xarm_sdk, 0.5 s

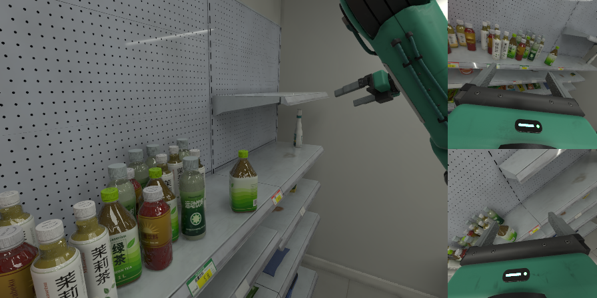R 105 -617 382, 44 -82 -36, -89 -35 -28, 110. L 502 37 269, 39 -91 -14, -91 -40 11, 110. Camera 667 63 415, -22 -95 -24, -97 23 -1
right.set_servo_cartesian([105.0, -617.2, 382.5, -142.4, -62.9, -102.8])
right.set_gripper_position(850)
left.set_servo_cartesian([502.3, 37.5, 268.6, 141.2, -79.7, -27.6])
left.set_gripper_position(850)

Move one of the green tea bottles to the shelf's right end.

right.set_servo_cartesian([137.9, -610.6, 399.0, -144.0, -62.9, -99.5])
right.set_gripper_position(508)
left.set_servo_cartesian([502.1, 36.6, 268.9, 141.2, -79.7, -27.6])
